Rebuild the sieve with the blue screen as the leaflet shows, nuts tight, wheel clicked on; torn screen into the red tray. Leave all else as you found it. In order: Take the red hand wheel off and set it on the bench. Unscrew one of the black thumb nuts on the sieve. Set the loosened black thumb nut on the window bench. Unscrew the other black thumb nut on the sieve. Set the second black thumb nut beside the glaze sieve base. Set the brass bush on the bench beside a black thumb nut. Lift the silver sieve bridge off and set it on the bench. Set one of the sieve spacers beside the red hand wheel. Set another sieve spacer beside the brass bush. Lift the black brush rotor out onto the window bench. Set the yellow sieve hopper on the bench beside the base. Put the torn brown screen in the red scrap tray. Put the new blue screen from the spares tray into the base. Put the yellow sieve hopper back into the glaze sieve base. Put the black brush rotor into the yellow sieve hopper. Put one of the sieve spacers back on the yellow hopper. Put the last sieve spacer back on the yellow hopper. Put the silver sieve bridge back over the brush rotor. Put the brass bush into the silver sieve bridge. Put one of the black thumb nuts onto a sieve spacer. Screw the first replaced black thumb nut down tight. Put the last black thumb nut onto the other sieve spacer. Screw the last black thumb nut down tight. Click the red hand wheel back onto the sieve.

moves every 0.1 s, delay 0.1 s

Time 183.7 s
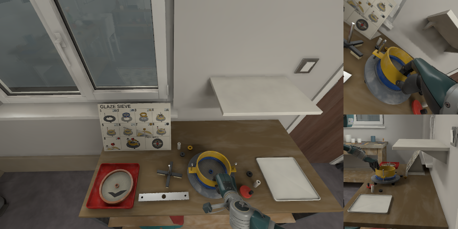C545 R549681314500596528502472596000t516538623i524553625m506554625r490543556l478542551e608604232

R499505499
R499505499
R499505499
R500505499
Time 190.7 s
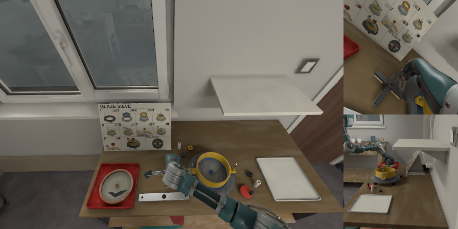C545 R495684335500600507496493600001t518533606i519555608m506544574r490540566l479539559e566632262

R499498499m500500497r500500497l501500497
R499490499t500508497i501492496m500500497r500500497l501501497
R499481499m500500497r500500497
R499475499i500492496m500500497r500500497l500500498e505495507
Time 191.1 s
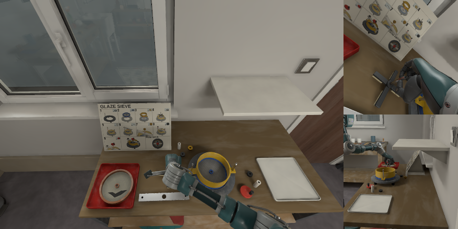C545 R495682335500600507496493600000t518535606i520555608m506544570r490540562l479540555e566632262

R500473499t501508496m500500497r500500497l500500498
R502463499
R506451500m500500497r500501497l500501498
R512445499
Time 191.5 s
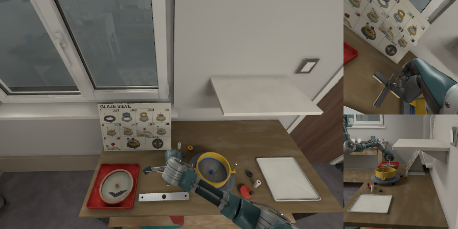C545 R495670335500600507496493600000t518535606i519555608m506544567r491540559l479540553e569629265

R518446499m500500497e517486513
R524451499m500501498r499501499l500501499e521484511
R529457499e525483507
R540473498e534482494
